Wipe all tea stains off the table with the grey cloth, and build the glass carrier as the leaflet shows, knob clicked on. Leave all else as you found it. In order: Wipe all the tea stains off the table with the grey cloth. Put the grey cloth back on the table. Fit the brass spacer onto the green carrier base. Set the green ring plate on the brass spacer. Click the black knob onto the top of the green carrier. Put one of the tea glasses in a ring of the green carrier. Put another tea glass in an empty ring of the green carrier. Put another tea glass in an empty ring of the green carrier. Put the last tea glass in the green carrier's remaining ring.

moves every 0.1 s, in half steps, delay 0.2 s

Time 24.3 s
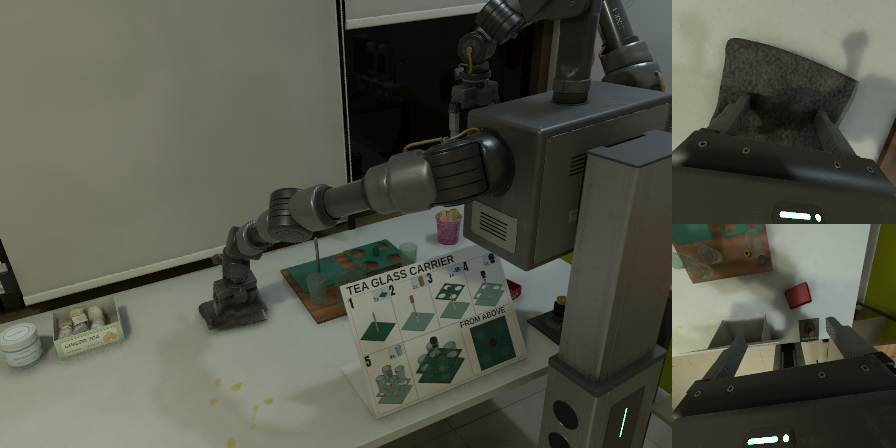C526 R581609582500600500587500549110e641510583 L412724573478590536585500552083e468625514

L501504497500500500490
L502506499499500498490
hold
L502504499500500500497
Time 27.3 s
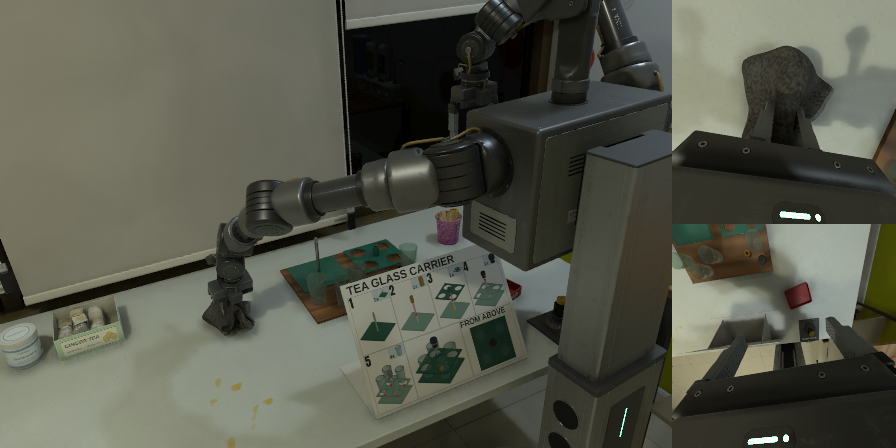C526 R580609582500600500587500549110e641510583 L412718559481593532585500552025e458613500

L500500393483500490500
L500490393483500490500
L499482396482500491500
L502486397482500491500e493488451
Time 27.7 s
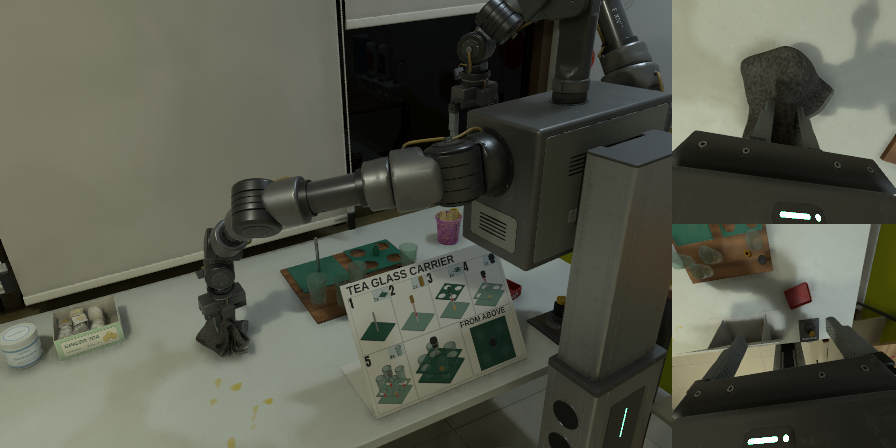C526 R581610582500600500587500549110e641510583 L412717537488597521585500552025e454608488

L503496398483500490500e497498453
L504516400483500490500e498508472
L503532408483500490500e502520492
L502538426487500495500
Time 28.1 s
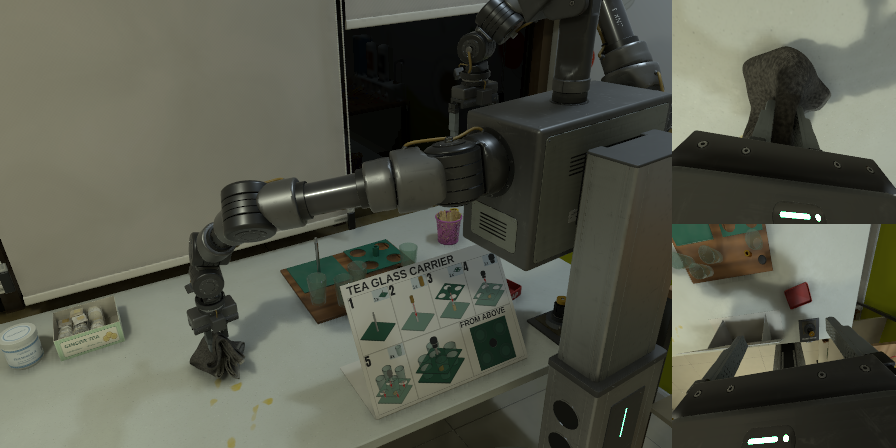C526 R581609582500600500587500549110e641510583 L413715515495600509585500552025e453605477

L502532450492500498500
L500518476
L500506493
hold
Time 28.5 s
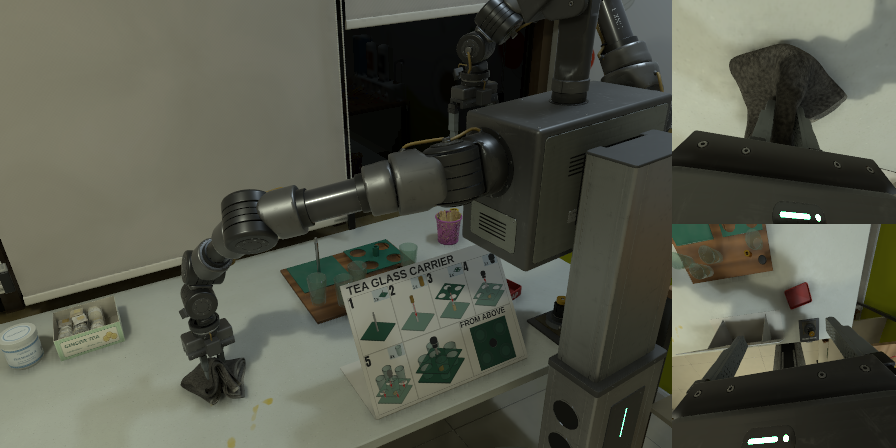C526 R580610582500600500587500549110e641510583 L413722499500600500585500552025e453609475

hold
hold
hold
hold
L512502504
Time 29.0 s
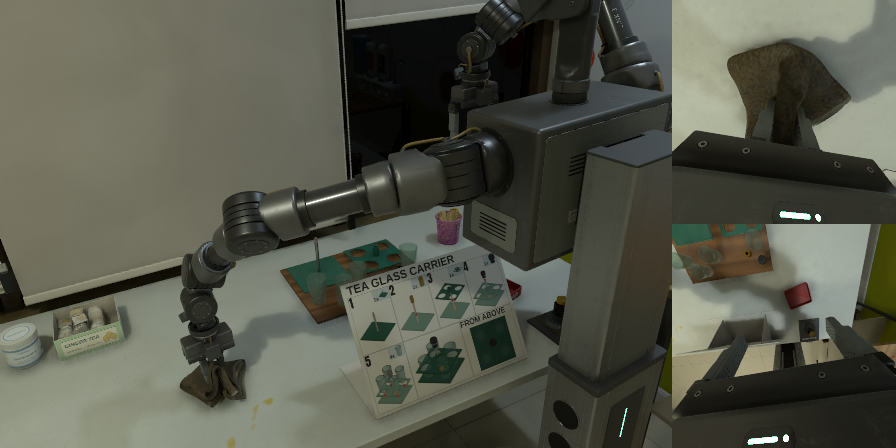C526 R581610582500600500587500549110e641510583 L413722498500600500585500552025e453610475

L551508518
L588512522500502500500
L605514498
L604514461
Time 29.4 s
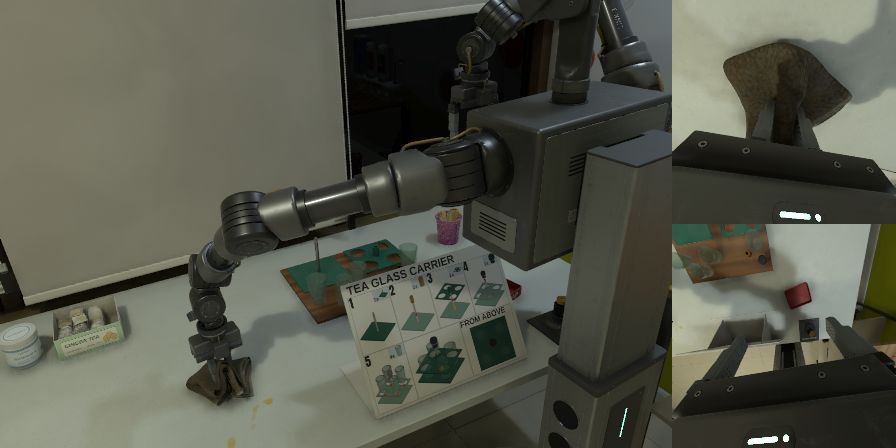C526 R580610582500600500587500549110e641510583 L420723501500600499585500552025e453609473

L591516428
L571520405
L554520391
L540522381
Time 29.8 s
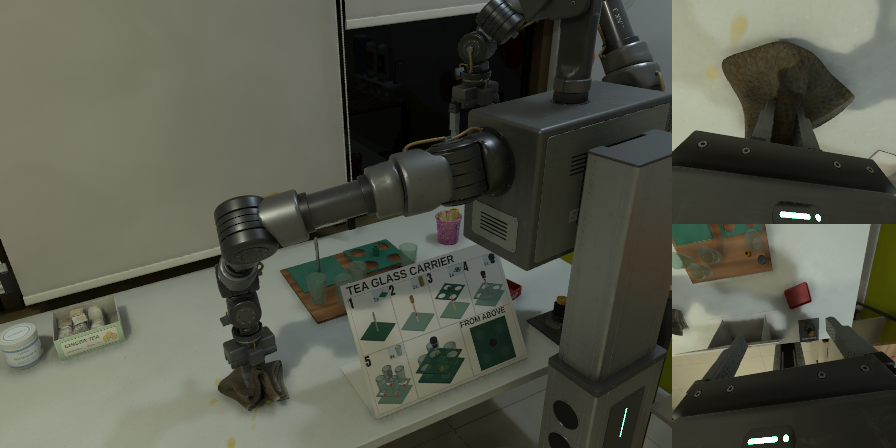C526 R581610582500600500587500549110e641510583 L439725492499600500586501551024e454606460

L516524375
L489524374
L453526382
L421526406
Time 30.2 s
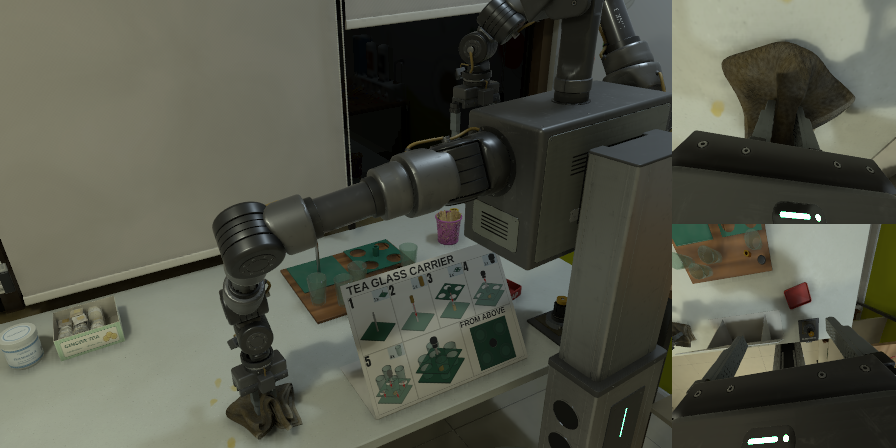C526 R582610582500600500587500549110e641510583 L446725474499600502586500551024e457602443

L396528443
L384528487
L387528533
L400530570
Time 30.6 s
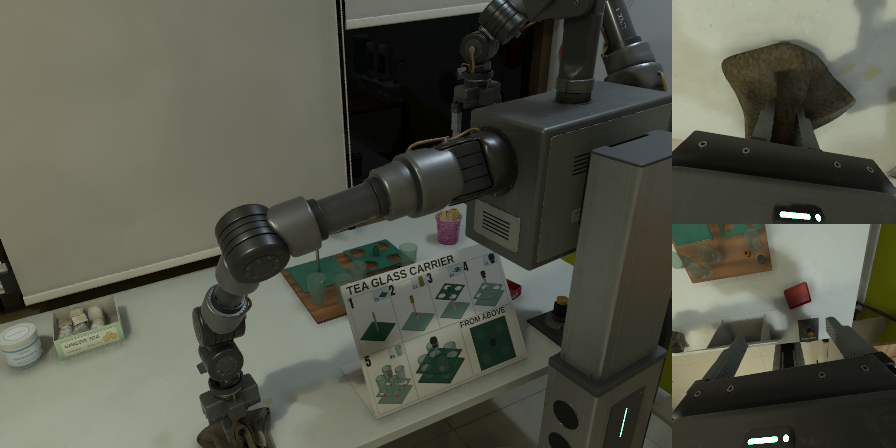C526 R582609582499600500587501549110e640510583 L430725456501600501586499552024e459602439

L421530597
L440530614
L458530626
R489500502 L480532627
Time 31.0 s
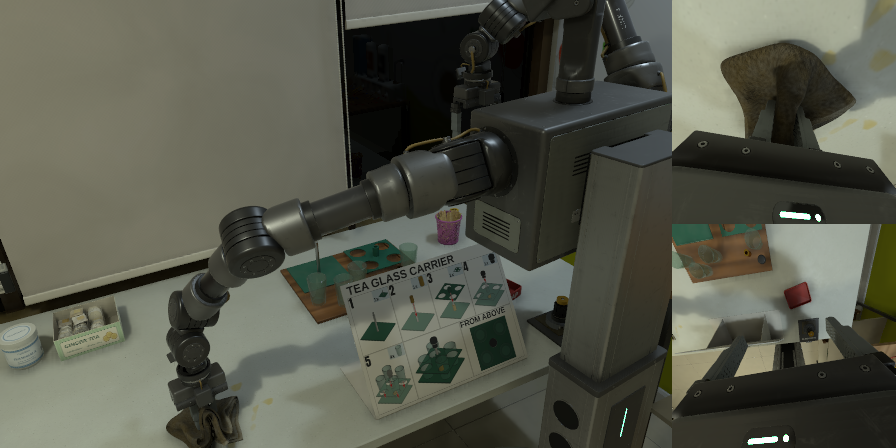C526 R582609581499600500587500549110e640510583 L413725469500600499585501552024e455610455

L511532626
L543532613
L578532585
L604532550
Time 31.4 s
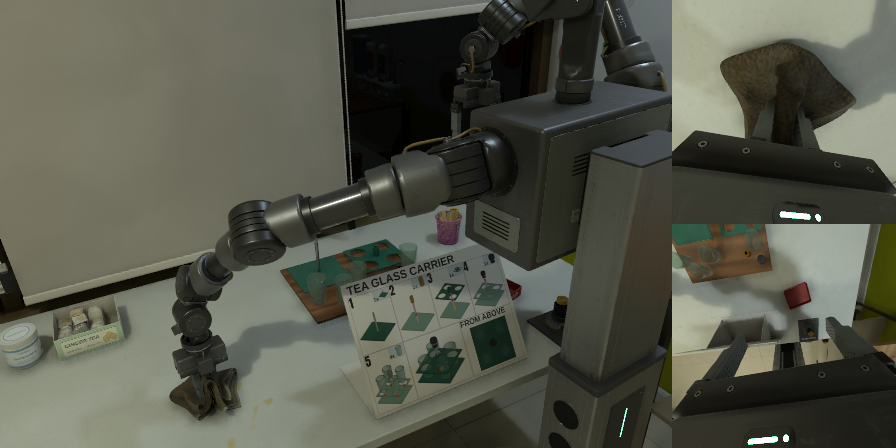C526 R582609582499600500587500549110e641510583 L411725493498600499585502552024e455615474

L615532501
L612532458
R492500498 L597532422
L580532397
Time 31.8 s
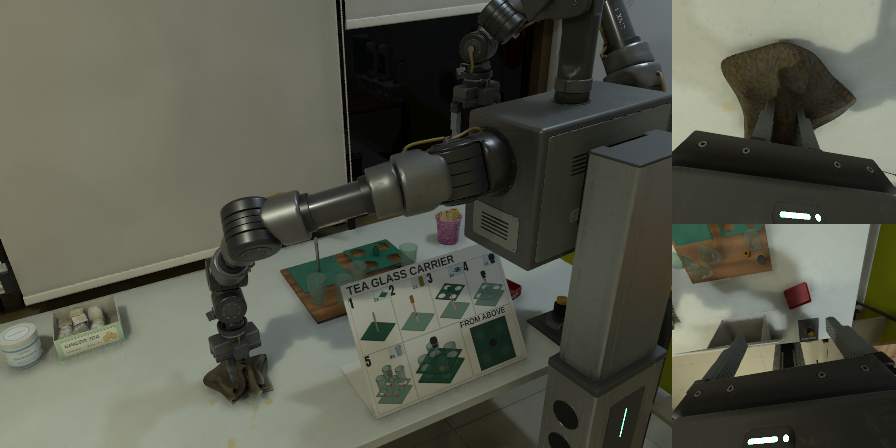C526 R582609582500600500587500549110e641510583 L430725501497600501586502552024e453610468

R491500497 L560534379
L540532371
L517532365
L489532367
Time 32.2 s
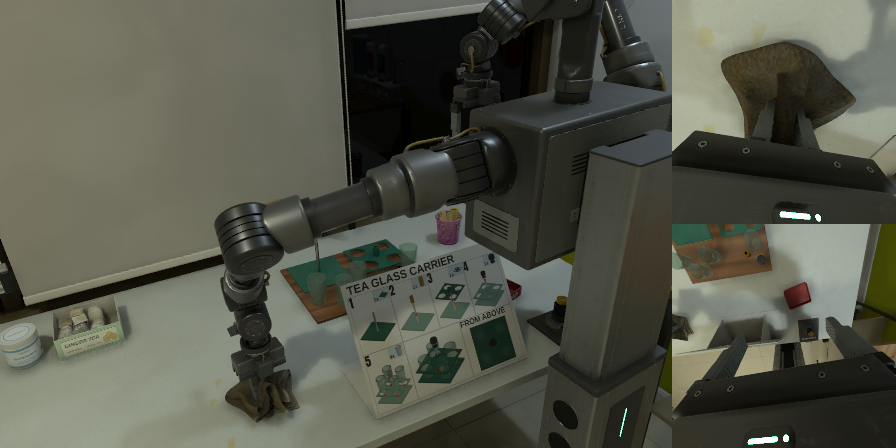C526 R582609582500600500587501549110e641510583 L443725486498600502586501551024e455606450

L454532379
L421532402
R489500498 L396532443
L382532486
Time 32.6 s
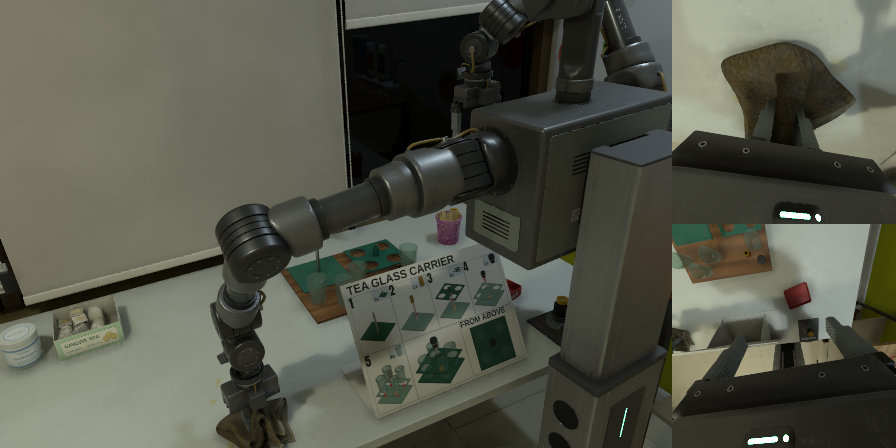C526 R582609582499600500587501549110e640510583 L441725460500600502586499551024e459601437

L386532535
L399534572
L419534601
L439532617
